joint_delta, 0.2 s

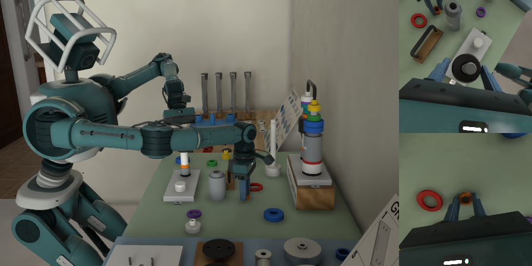R joints 87 13 -97 56 -88 82 59, 587 -92 15, 0 0 -100, -27 -96 0, 29. L joints 115 48 -109 129 -83 47 10, 377 58 144, 19 -51 -84, -94 -35 0, 72. Torso joints 287. Base. Camera 577 -1297 596, -10 95 -29, 99 9 -5

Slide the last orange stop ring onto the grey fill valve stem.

R518504507513507518493492 L530514509501545519479500 B500500500
